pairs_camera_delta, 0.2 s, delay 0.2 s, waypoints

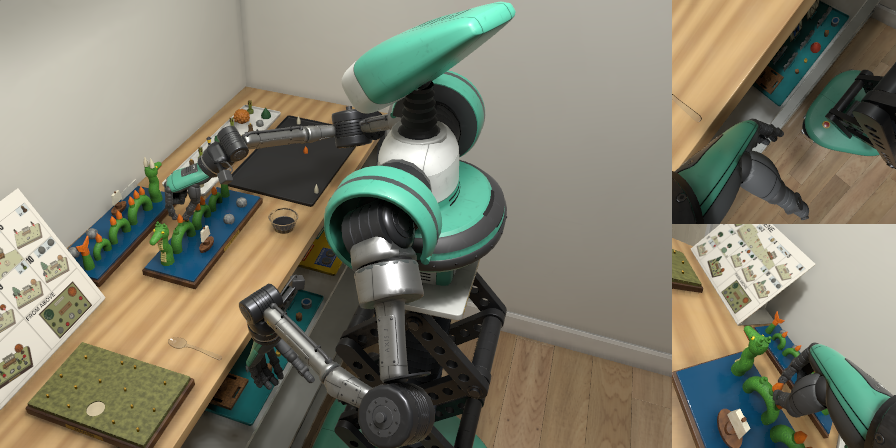R -367 -21 1524, -19 80 57, -97 -5 -26, 2, tips 15 35 124, 16 59 126, 7 45 65, -10 41 58, -22 41 53. L -88 312 1321, 53 81 25, 61 -16 -78, 96, tips 15 12 123, 21 -106 124, 4 -106 125, -13 -107 122, -28 -104 102. Base. Camera 1035, 1 -79 -62

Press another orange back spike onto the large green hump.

R: position x=-1 y=+10 z=+8 grip=-2 thumb thumb_x=+0 thumb_y=+7 thumb_z=-2 index index_x=+1 index_y=-6 index_z=-3 middle middle_x=+0 middle_y=+0 middle_z=+0 ring ring_x=+0 ring_y=+0 ring_z=+0 little little_x=+0 little_y=+0 little_z=+1 | L: position x=+0 y=+0 z=+0 rotation rx=+0.1 ry=-0.4 rz=+0.4 | base forward=+0 left=+0 turn_left=+0.0
